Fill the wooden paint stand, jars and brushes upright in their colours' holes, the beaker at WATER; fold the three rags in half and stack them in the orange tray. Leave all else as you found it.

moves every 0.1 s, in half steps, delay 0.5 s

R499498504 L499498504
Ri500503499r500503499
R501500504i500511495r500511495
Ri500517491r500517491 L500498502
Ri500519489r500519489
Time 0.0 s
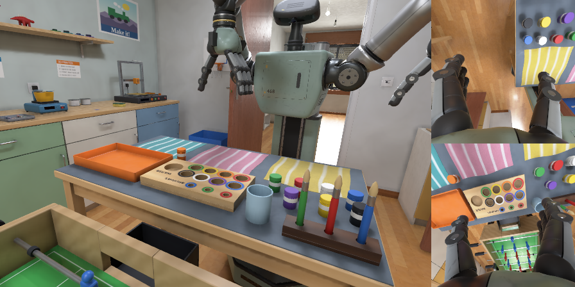C517 R504507410500600500581500441126t500425645i523574647m500574647r477574647e508436489 L614511366499600501419499559126t500576645i523426647m500426647r477426647e659431428

Ri500516489r500516489
Ri500512491r500512491
Ri500508493r500508493
Ri500505496r500505496
hold
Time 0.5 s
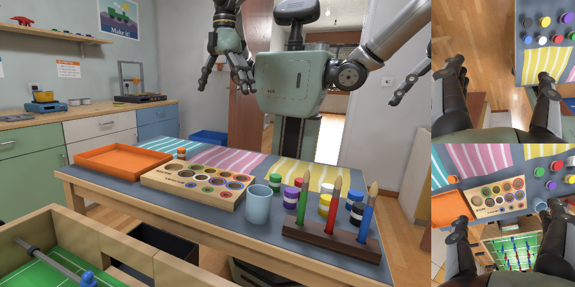C517 R504507410500600501581500441126t500425645i523586641m500574647r477586641e508436488 L614511366499600501419499559126t500576645i523426647m500426647r477426647e659431428

R497500507t500504500m500496500
R494504511t500507500m500493500
R490510519500498500500t500510500m500491500
R483514526t500511500m500490500
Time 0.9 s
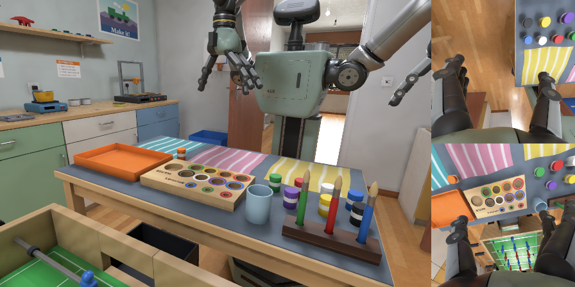C517 R504508410500600501581500441126t500424645i523601630m500574647r477601630e508436488 L614511366499600501419499559126t500576645i523426647m500426647r477426647e659431428

R473522536498496500500t500509500m500490500e455494530
R467528546t500508499m500489499
R462532555500496498500t500506499m500489499
R457538560500494498500t500506500m500489500
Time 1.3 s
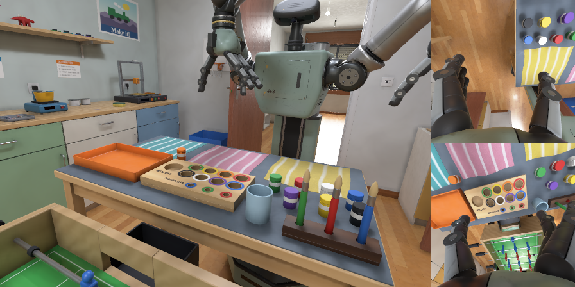C517 R503508411500600501581501441121t500430645i523603629m500568647r477603629e507436489 L614511366499600501419499559126t500576645i523426647m500426647r477426647e659431428

R454542563500492500500t500507500m500490500
R452544565500494500500t500508500m500489500
R453542567500494500500t500509500m500495500
R453542567500494500500t500509500m500495500e451512551
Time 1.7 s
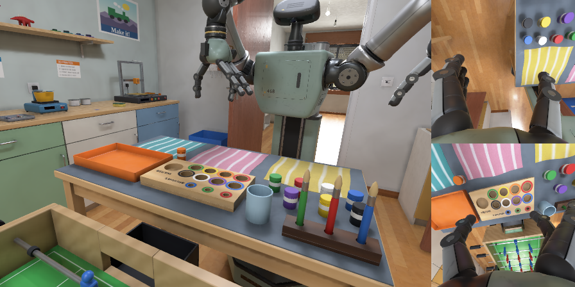C517 R497514419500600500582500443096t500441645i523603629m500555647r477603629e497435496 L613511366499600501419499559126t500576645i523426647m500426647r477426647e659431428

R452544565500492500500t500509499m500496500e457512550
R454546563500492500500t500509499m500496500e455520546
R457552558500494500500t500497500m500498500e452532543
R460560555500494500500t500507500i500497503m500484498r500497503e452540537
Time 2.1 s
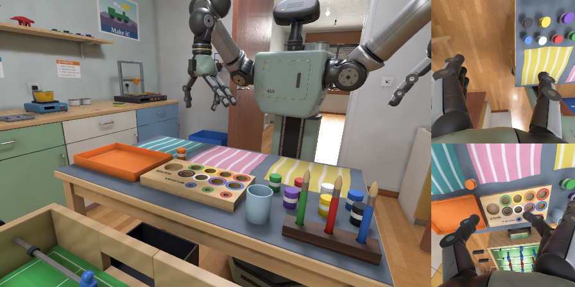C517 R487523432500600500585500447077t500448645i523603629m500542646r477603629e482437507 L613511366499600501419499559126t500576645i523426647m500426647r477426647e659431428

R468560543t500502500i500499500m500499500r500499500e452550526
R476560534t500505500
R486556521t500503500i500501499r500501499
R494546511i500502498r500502498
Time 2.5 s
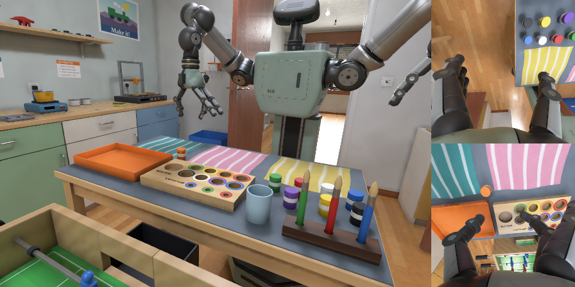C517 R477533446500600500588500452063t500457645i523603629m500538646r477603629e472440518 L614511366499600501419499559126t500576645i523426647m500426647r477426647e659431428

R499532506e483532497
R499522504i500504496r500504496e483532497
R498512502i500503498r500503498
R500504502
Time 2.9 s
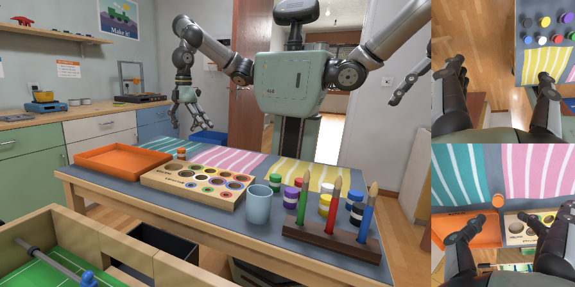C517 R470547454500600500589500454058t500459645i523599632m500535646r477599632e462450525 L613511367499600501419499559126t500576645i523426647m500426647r477426647e659431428

Ri500503497r500503497
hold
hold
hold
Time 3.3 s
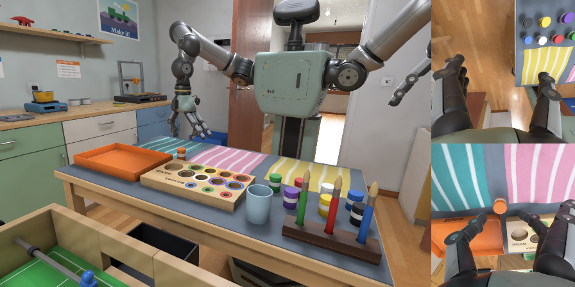C517 R470554455500600500589500454058t500461645i523599632m500536646r477599632e458456525 L613511366499600501419499559126t500576645i523426647m500426647r477426647e659432428

hold
R499496504
hold
hold
hold
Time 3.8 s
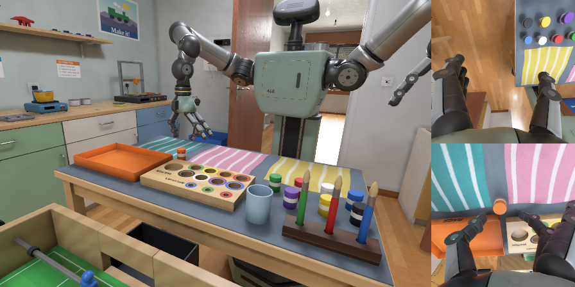C517 R470554455500600500589500454058t500461645i523602629m500536646r477602629e458457525 L613511366499600501419499559126t500576645i523426647m500426647r477426647e659431428

R500502502
R498506502
R496512501
R494520499
R492526500
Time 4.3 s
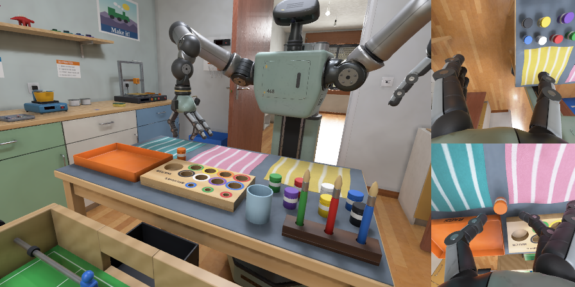C517 R470554455500600500589500454058t500461645i523603629m500536646r477603629e458457525 L613511366499600501419499559126t500576645i523426647m500426647r477426647e659431428

R492532500
R494534499
R496534501
R498530502e489532494
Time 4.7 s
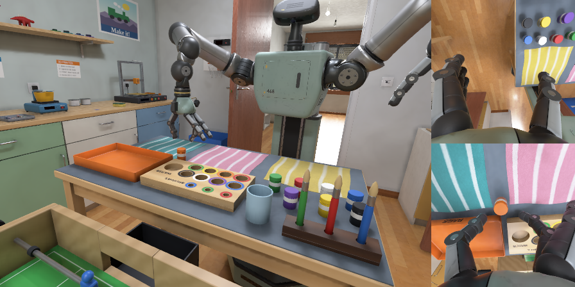C517 R469556455500600500589500454058t500461645i523603629m500536646r477603629e458457525 L613511366499600501419499559126t500576645i523426647m500426647r477426647e659431428

R501524504e487532499
R501516504
R500508502
hold
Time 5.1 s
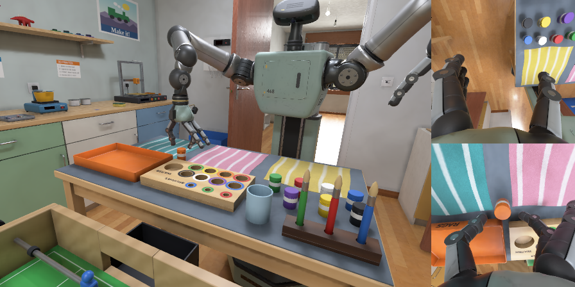C517 R467563454500600500589500454058t500461645i523603629m500536646r477603629e457461523 L613511366499600501419499559126t500576645i523426647m500426647r477426647e659431428

hold
hold
Rt500503500m500497500
Rt500505500m500495500
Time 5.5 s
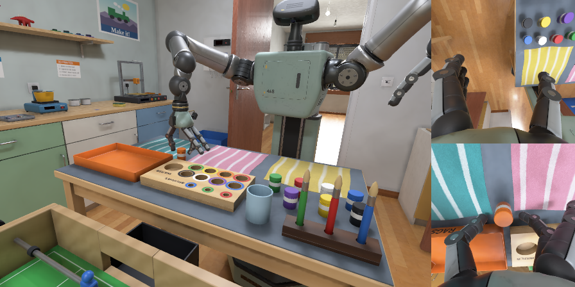C517 R467568455500600500589500454058t500461645i523603629m500536646r477603629e455466522 L613511366499600501419499559126t500576645i523426647m500426647r477426647e659431428

Rt500505500
Rt500505500m500495500
Rt500505500m500495500
Rt500505500m500495500
Rt500505500m500495500
Rt500505500m500495500
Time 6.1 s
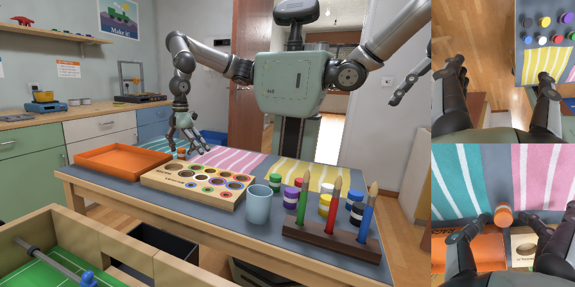C517 R467568454500600500589500454054t500463645i523603629m500534646r477603629e455467522 L613511366499600501419499559126t500576645i523426647m500426647r477426647e659431428

Rt500505500m500495500
Rt500505500m500495500
Rt500505500m500495500
Rt500501500m500499500
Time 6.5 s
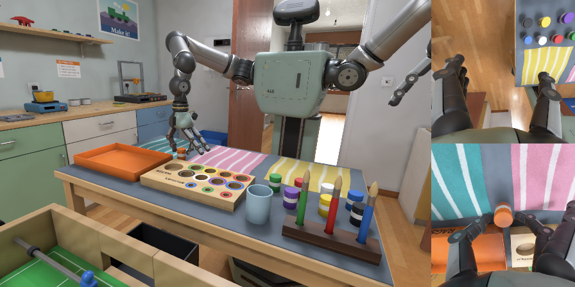C517 R467568454500600500589500454043t500468645i523603629m500529646r477603629e455467522 L613511366499600501419499559126t500576645i523426647m500426647r477426647e659431428

Rt500505498i500498502m500491497r500498502
Rt500510497i500494505m500484495r500494505
Rt500513496m500480493
Ri500494505r500494505
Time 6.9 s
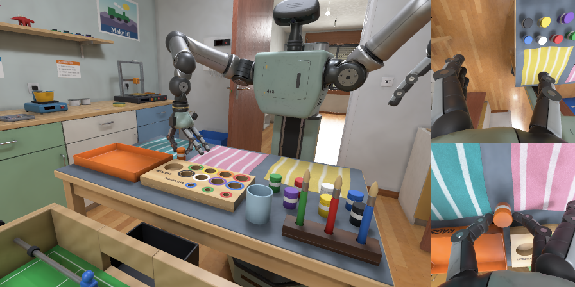C517 R467568454500600500589500454033t500474645i523603629m500524647r477603629e455467522 L613511366499600501419499559126t500576645i523426647m500426647r477426647e659431428

Rt500514496i500494505m500480493r500494505
Ri500493505r500493505
Ri500493505r500493505
Ri500493504r500493504
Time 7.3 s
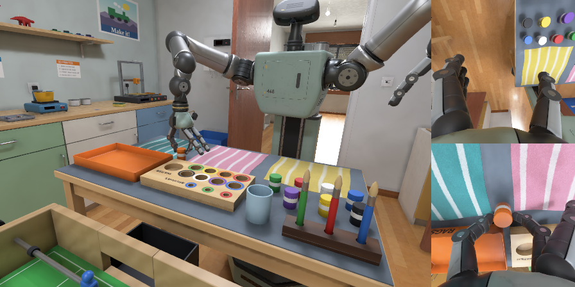C517 R467568454500600500589500454030t500475645i523601631m500523646r477601631e455467522 L613511366499600501419499559126t500576645i523426647m500426647r477426647e659431428

Ri500493504r500493504
R500496502
R500490502i500494503r500494503
R500480502
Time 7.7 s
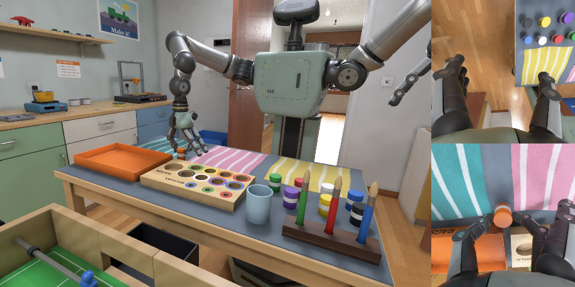C517 R467568454500600500589500454029t500476645i523593637m500522646r477593637e455467522 L613511366499600501419499559126t500576645i523426647m500426647r477426647e659431428

R500470502i500495502r500495502
R502460500
R505452497
R517454484
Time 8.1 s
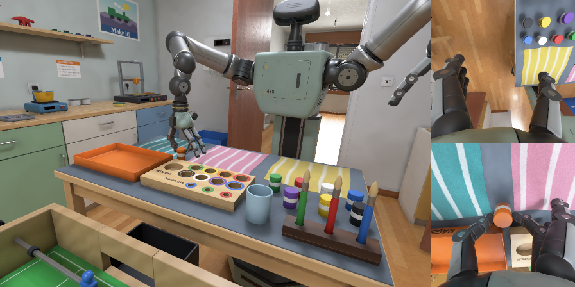C517 R467568454500600500589500454029t500476645i523585642m500522646r477585642e455467522 L613511366499600501419499559126t500576645i523426647m500426647r477426647e659431428

R533466464
R549482449
R554492444e531492434
R554496444e534494436
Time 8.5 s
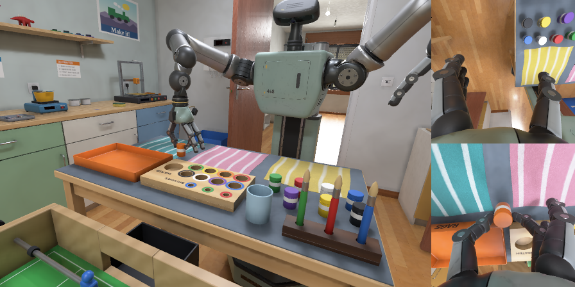C517 R467562454500600500589500454029t500476645i523579644m500522646r477579644e455464524 L613511366499600501419499559126t500576645i523426647m500426647r477426647e659431428

R554496444e534498438
R554498444e536504437
R552498444e540504438
R554498444e543506440
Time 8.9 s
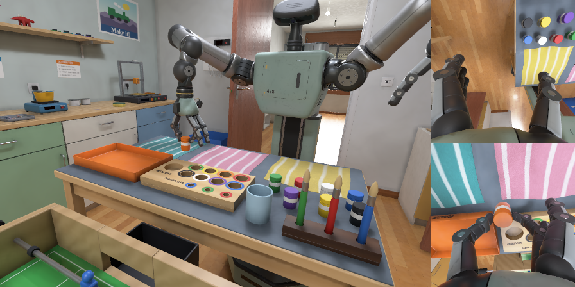C517 R474555447500600500589500454029t500476645i523579645m500522646r477579645e459461517 L613511367499600501419499559126t500576645i523426647m500426647r477426647e659431428

R553496442e547506441
R552498444e547508443
R552498446e550508447
R547498449
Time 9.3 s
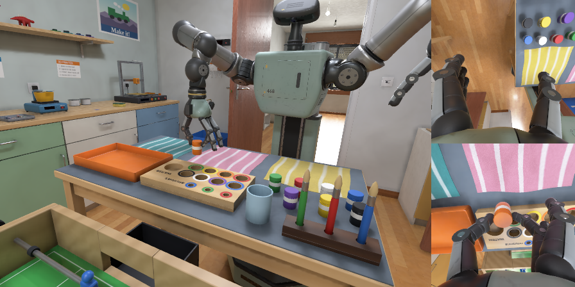C517 R485555434500600500589500454029t500476645i523579645m500522646r477579645e467460503 L613511366499600501419499559126t500576645i523426647m500426647r477426647e659431428

R542502456
R534508466
R522516477
R512520487
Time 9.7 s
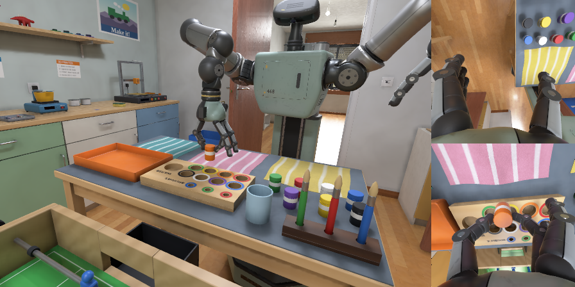C517 R497555421500600501589500454029t500476645i523579645m500522646r477579645e477461491 L614511366499600501419499559126t500576645i523426647m500426647r477426647e659431428

R505518497
R500508502498500500500
R499502504
hold
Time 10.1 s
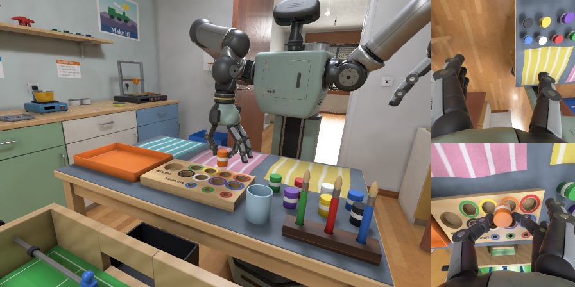C517 R507556411500600501589500454029t500476645i523579645m500522646r477579645e486463481 L614511366499600501419499559126t500576645i523426647m500426647r477426647e659431428

hold
hold
R500498502
R500500502
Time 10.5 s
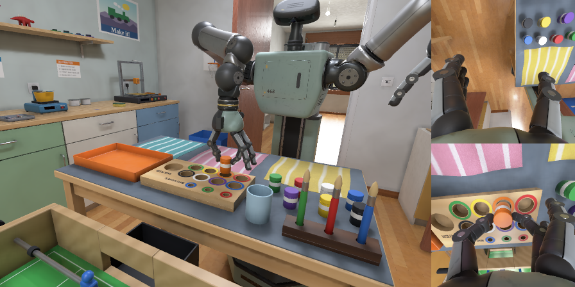C517 R508559409500600500589500454029t500476645i523579645m500522646r477579645e488466479 L613511366499600501419499559126t500576645i523426647m500426647r477426647e659431428

R500504502
R500506502
R500508502
R500508502
R500508502
R500508502
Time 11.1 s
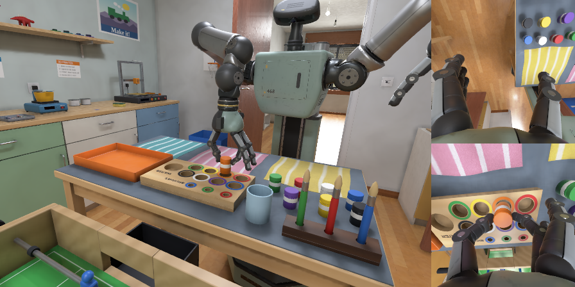C517 R508560409500600500589500454029t500476645i523579645m500522646r477579645e488466479 L614511366499600501419499559126t500576645i523426647m500426647r477426647e659431428

hold
R499502504
hold
hold
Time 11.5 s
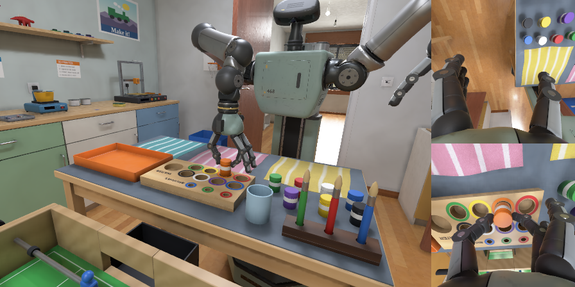C517 R508562409500600500589500454029t500476645i523579645m500522646r477579645e488467479 L614511366499600501419499559126t500576645i523426647m500426647r477426647e659431428

R500498502
hold
hold
hold
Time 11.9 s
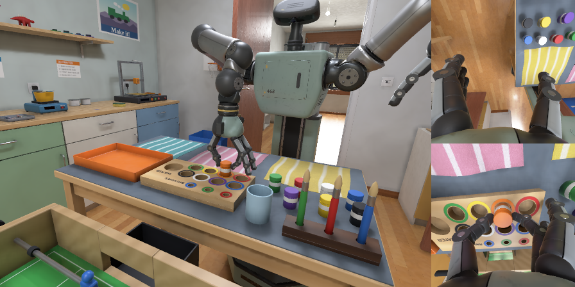C517 R508563409500600500589500454029t500476645i523579645m500522646r477579645e487468478 L614511366499600501419499559126t500576645i523426647m500426647r477426647e659431428

R500500502
R500504502
R501508504
R499508504
R498508502
R500506502
hold
